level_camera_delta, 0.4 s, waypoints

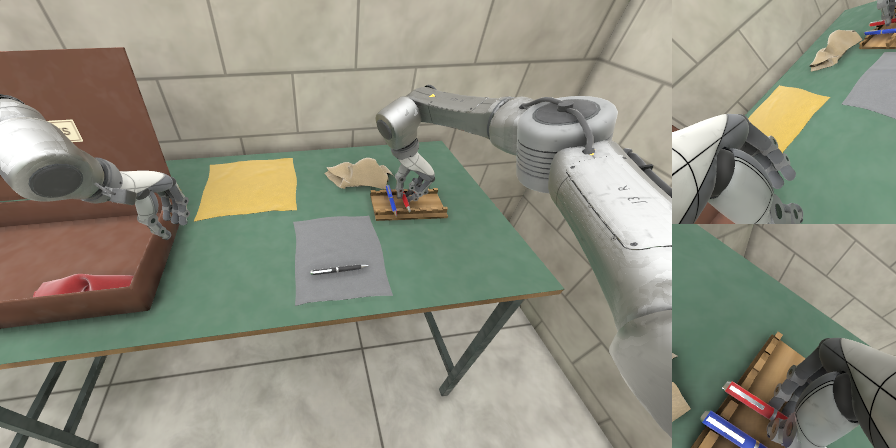R 193 511 655, -22 97 -1, 97 23 5, 8, tips 16 38 134, 26 61 136, 7 62 135, -11 45 61. L -318 398 416, 0 100 0, -21 0 -98, 25, tips 15 -30 135, 25 -71 135, 7 -71 135, -11 -72 131. Base. Camera 1373, 0 69 73, 100 0 0

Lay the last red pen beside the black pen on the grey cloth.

R500484499500500500492t501512497i499495498m500496498r500500499 L500500500500500500499t500500500i500500500m500500500 B500500500
